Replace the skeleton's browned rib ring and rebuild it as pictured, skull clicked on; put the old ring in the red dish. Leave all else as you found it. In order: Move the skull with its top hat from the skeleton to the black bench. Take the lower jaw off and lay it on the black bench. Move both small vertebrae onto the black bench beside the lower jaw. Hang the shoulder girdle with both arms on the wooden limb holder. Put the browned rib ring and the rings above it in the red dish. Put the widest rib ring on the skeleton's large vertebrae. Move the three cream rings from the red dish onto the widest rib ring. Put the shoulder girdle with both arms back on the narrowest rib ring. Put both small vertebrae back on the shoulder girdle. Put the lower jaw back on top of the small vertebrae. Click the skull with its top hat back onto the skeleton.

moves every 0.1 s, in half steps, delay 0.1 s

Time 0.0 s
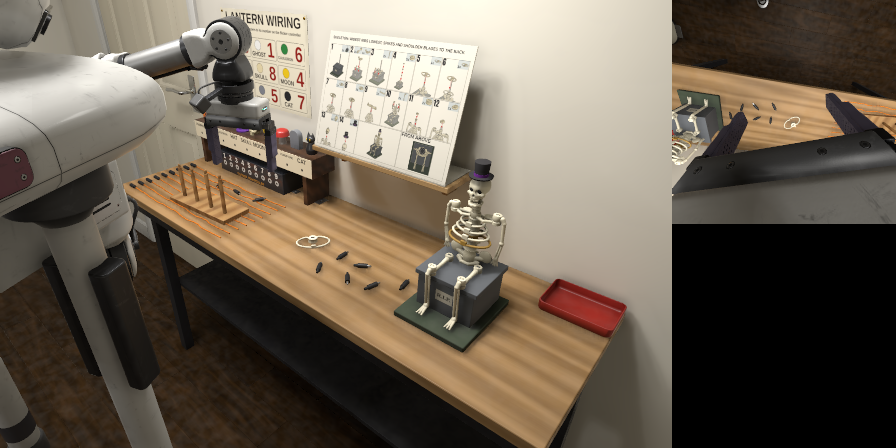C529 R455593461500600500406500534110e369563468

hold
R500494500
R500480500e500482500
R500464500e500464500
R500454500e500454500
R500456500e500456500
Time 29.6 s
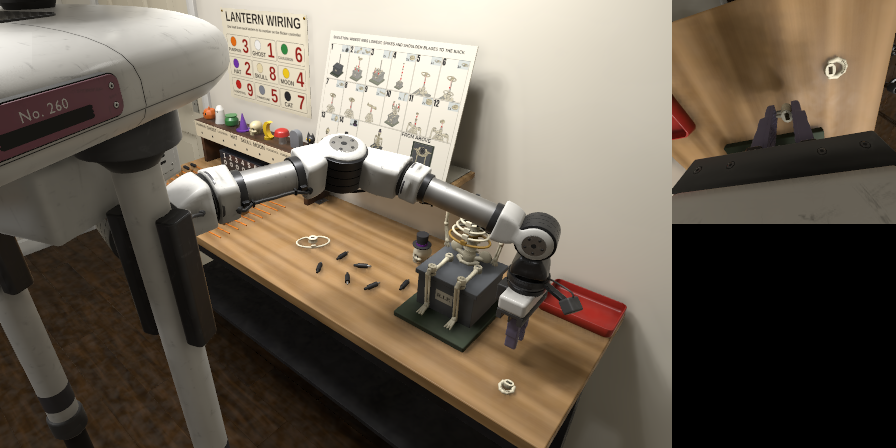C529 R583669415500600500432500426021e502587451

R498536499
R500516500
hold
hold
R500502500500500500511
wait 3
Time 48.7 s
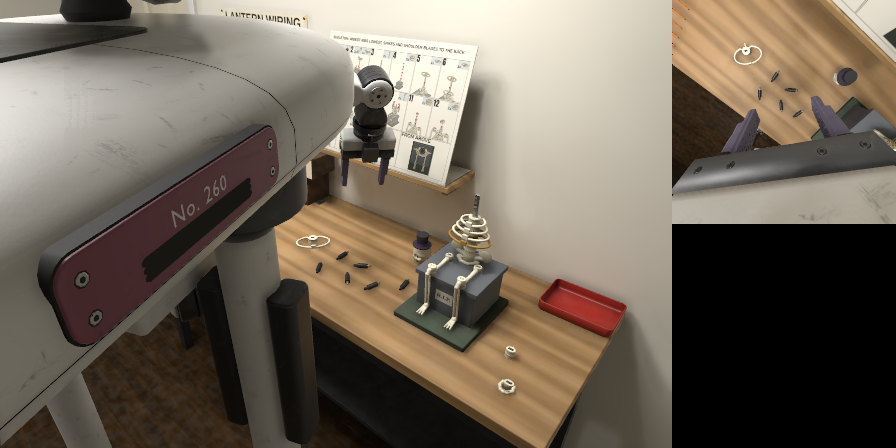C529 R516616489490596525598505518073e434560451

R591482448511458506500
R591482448509460508500
R590482447509460508500
R590482447508460509500
R591482445507466508500
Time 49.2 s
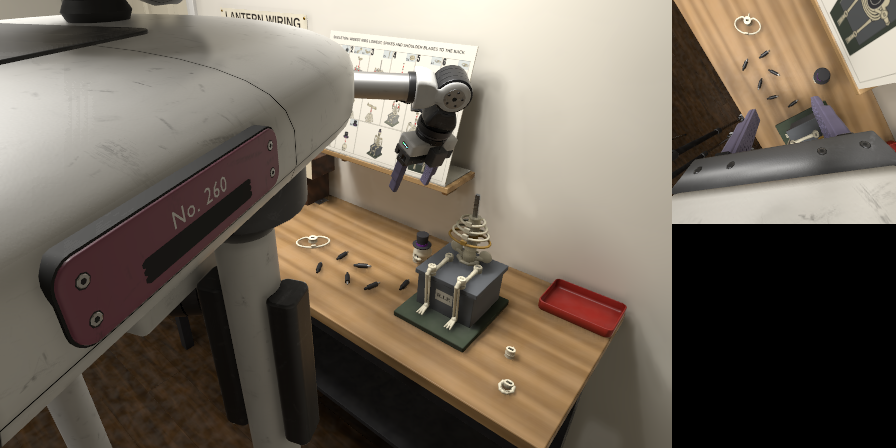C529 R540611475474593527584507554073e465554453

R591484445505472507500e616494471
R584484450503480505500
R576484456503488503500
R556490468502494501500
R535494479
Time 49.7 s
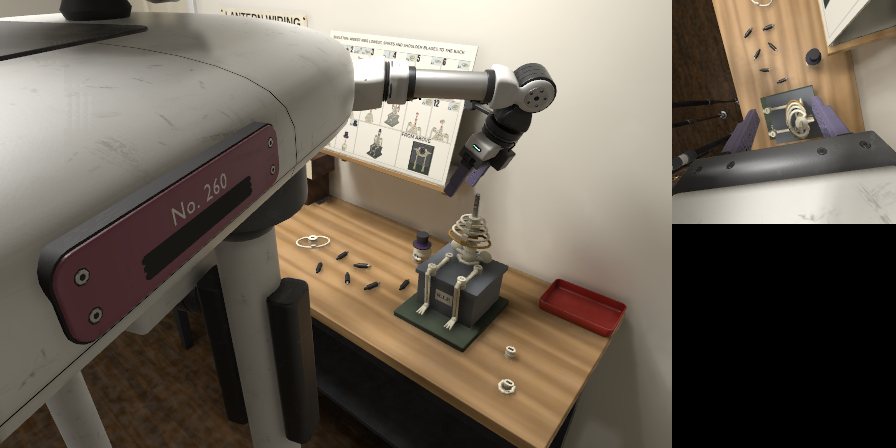C529 R563607461463590524569509572073e494553445

R516498490
hold
hold
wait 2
R500512503
R500526503
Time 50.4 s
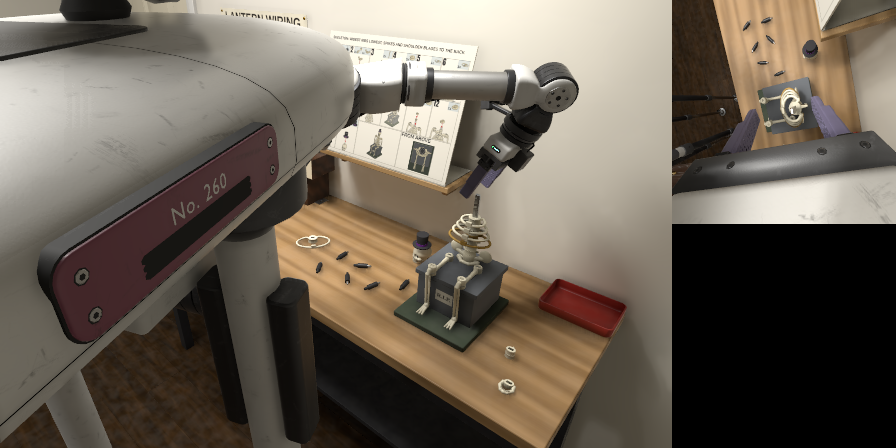C529 R568606458463589524568509573073e499554443

R500544503500498500500
R500558503
R500566500
R500568500
R500566500
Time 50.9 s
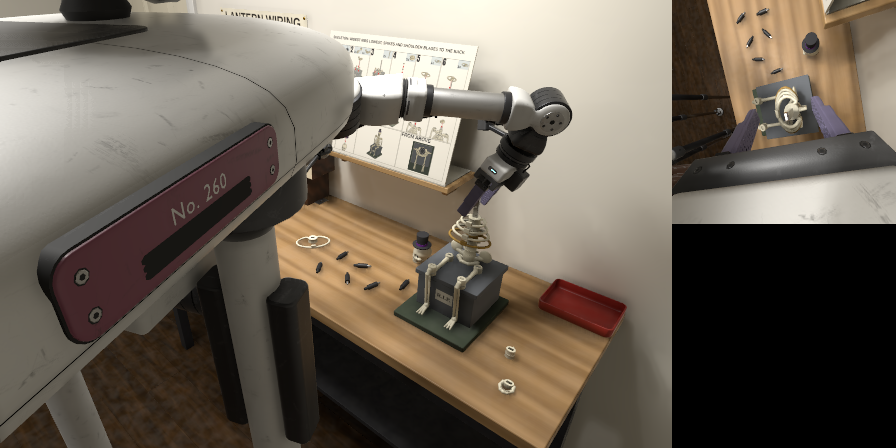C529 R568620459462589524567509573073e499561446

R500562500
R500548500
R500534500
R501516498
hold
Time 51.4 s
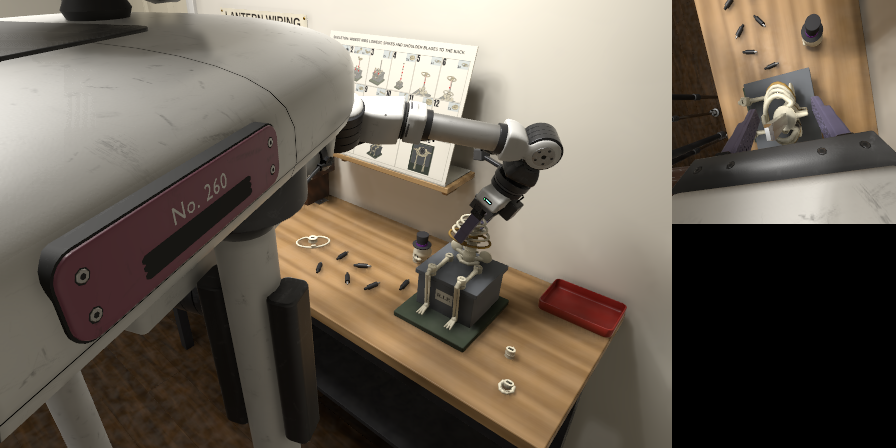C529 R568633459462589524567509573073e500566447

R500500500
R500500500500500500480
hold
hold
hold
hold
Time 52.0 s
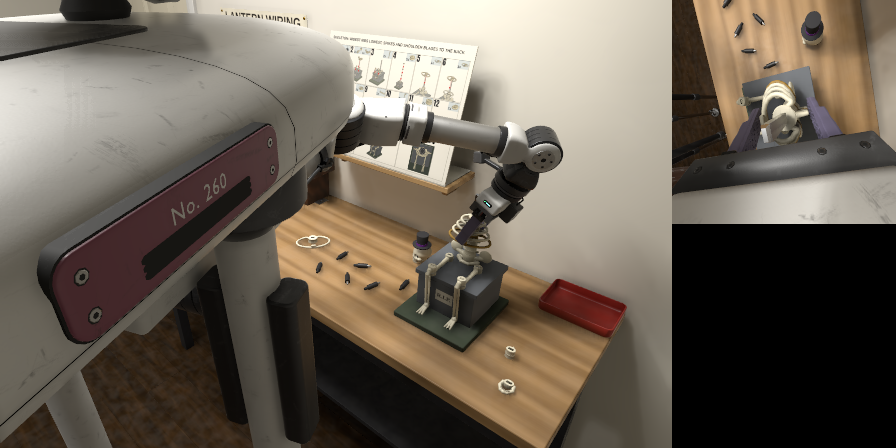C529 R568633459462589524567509573061e500566447

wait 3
R500492500
R500482500
R499464502
R499450502
R500438500
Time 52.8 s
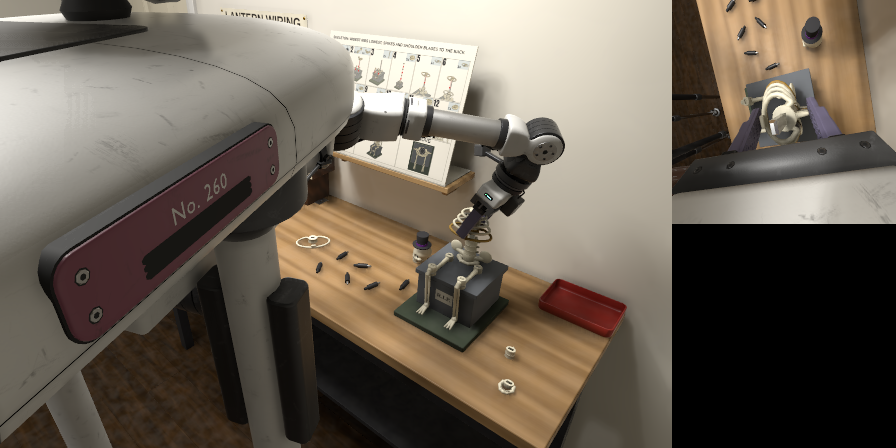C529 R568628459462589524567509573061e500564447

R500436500
R500434500
R500434500
R500434500
R503438500
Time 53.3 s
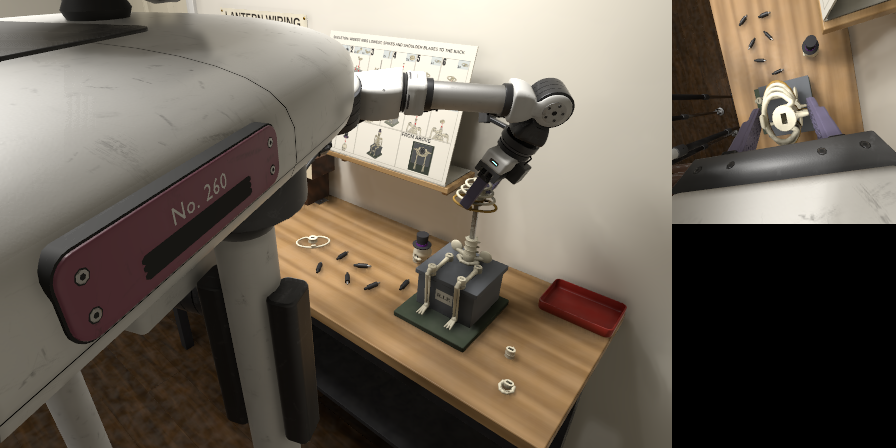C529 R568609459462590524567508573061e499555443

R512448494
R526462487500502500500
R539478480500506500500
R550490476500508500500
R557498474500514500500
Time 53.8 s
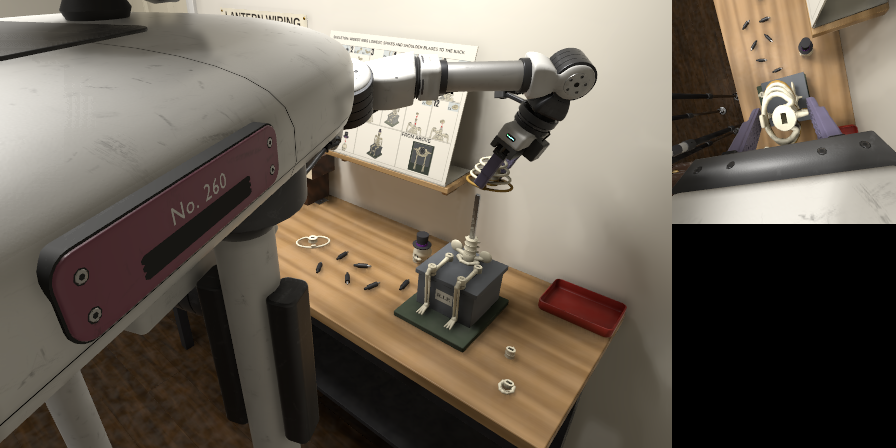C529 R574600456463590525569509572061e504552439

R560500474500520500500
R558500473500524500500
R556500476501526498500
R552500478501528498500
R550500479500528500500
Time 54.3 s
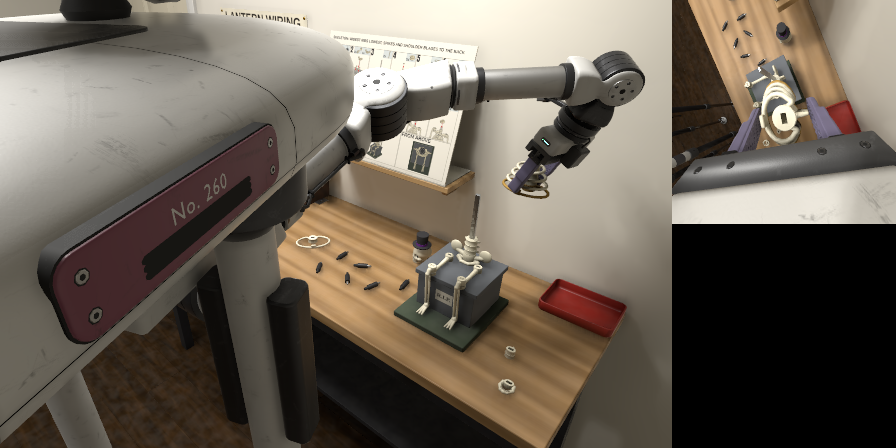C529 R589600449469590532582509557061e516555431

R550502479500528500500
R549504481500526500500
R548504482501526498500
R545506482501526498500
R544510484500524500500
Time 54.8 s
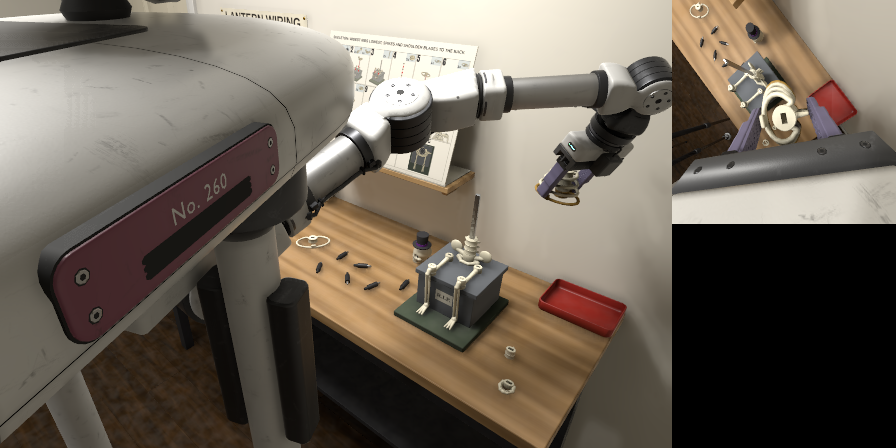C529 R602601444477589538593509535061e525557423

R541514487500522500500
R537518489500522500500
R532520492501520498500
R528520494501520498500
R528522494500520500500
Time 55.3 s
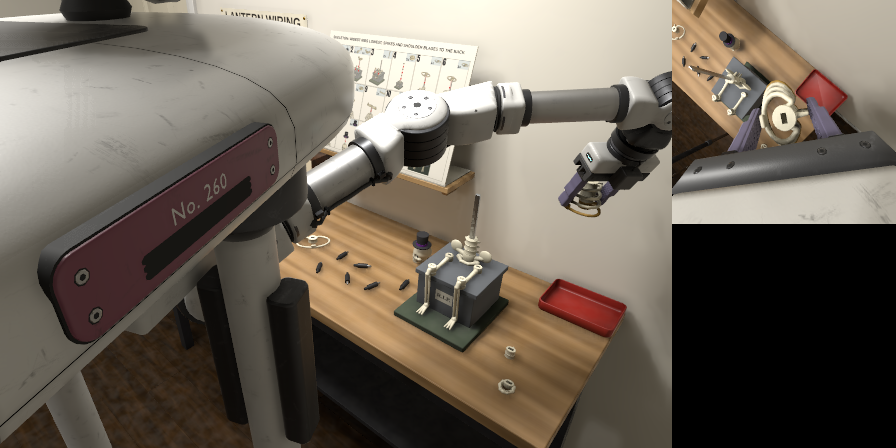C529 R612605441485589542598509516061e530560418

R525524497500518500500
R521526499498516499500
R520526501498516499500
R517526501500516500500
R517526501501516498500
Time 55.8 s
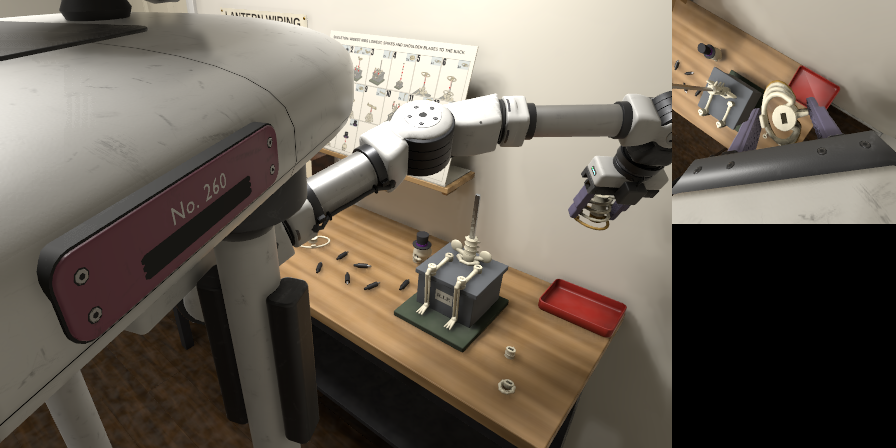C529 R618612440492590543600509500061e532564417

R514526501501518498500
R512526504500516500500
R511528506500516500500
R509528505500516500500
R507528503500516500500
